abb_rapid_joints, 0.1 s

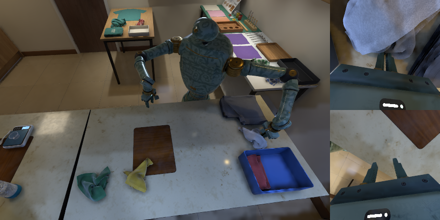R joints 98 28 -86 86 123 -112 -1, 564 -135 148, 0 0 -100, 100 9 0, 44. L joints 84 112 -108 97 115 -68 -49, 214 632 16, -4 -5 -100, -75 -66 6, 7. Torso joints 239. Base. Camera 1045 393 981, -48 -38 -79, -62 79 -1
T_ROB_R: MoveAbsJ [98.3,28.0,-86.1,86.1,122.7,-112.1,-0.6], vmax, fine, tool0;
T_ROB_R: g_MoveTo 43.9;
T_ROB_L: MoveAbsJ [83.9,112.2,-107.5,96.6,114.7,-68.3,-48.9], vmax, fine, tool0;
T_ROB_L: g_MoveTo 6.8;
Set_torso [239.5];
Set_base [0.0,0.0,0.0];

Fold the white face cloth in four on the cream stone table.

T_ROB_L: MoveAbsJ [83.4,113.7,-105.2,98.0,114.7,-69.9,-48.0], vmax, fine, tool0;
T_ROB_L: g_MoveTo 7.8;
